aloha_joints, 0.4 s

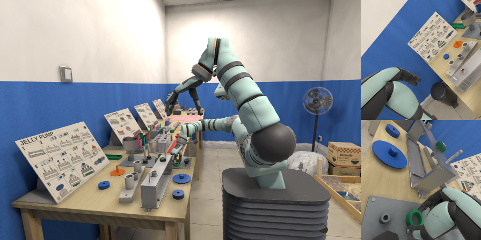R joints 75 63 -55 128 84 -74 52, 478 -84 14, 0 0 -100, 64 77 0, 17, tips 13 19 104, 13 59 105, 5 37 58. L joints 17 111 63 104 164 -141 91, 365 362 382, 0 0 -100, -100 0 0, 81, tips 13 10 103, 18 -89 104, 3 -90 105. Torso joints 120. Base. Camera 286 951 467, 15 -97 -18, -99 -15 -2
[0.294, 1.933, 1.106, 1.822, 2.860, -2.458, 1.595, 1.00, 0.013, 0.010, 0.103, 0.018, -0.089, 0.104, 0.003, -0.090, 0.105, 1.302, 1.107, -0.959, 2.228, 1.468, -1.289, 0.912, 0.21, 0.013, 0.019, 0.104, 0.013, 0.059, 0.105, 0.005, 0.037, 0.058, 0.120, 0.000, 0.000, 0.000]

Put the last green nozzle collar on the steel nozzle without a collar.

[0.294, 1.932, 1.106, 1.822, 2.861, -2.459, 1.596, 1.00, 0.013, 0.010, 0.103, 0.018, -0.089, 0.104, 0.003, -0.090, 0.105, 1.348, 1.123, -0.947, 2.233, 1.529, -1.311, 0.923, 0.02, 0.014, 0.027, 0.103, 0.014, 0.051, 0.103, 0.005, 0.037, 0.056, 0.120, 0.000, 0.000, 0.000]
